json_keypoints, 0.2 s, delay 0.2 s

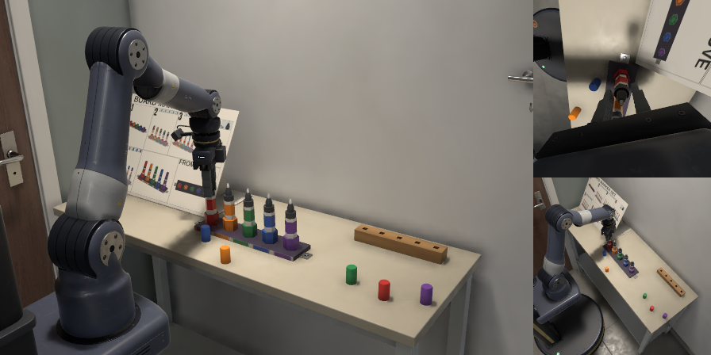R 499 78 108, 0 0 -100, 89 46 0, 34. Base. Camera -559 -887 693, 75 55 -37, 59 -81 -3
{"arm": {"points": [498.6, 78.3, 227.7, 475.0, 65.9, 107.7, 522.9, 90.5, 107.8]}, "base": [0.0, 0.0, 0.000]}

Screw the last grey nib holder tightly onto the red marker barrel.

{"arm": {"points": [499.9, 78.6, 227.8, 493.9, 51.9, 107.9, 505.0, 104.6, 107.8]}, "base": [0.0, 0.1, 0.000]}
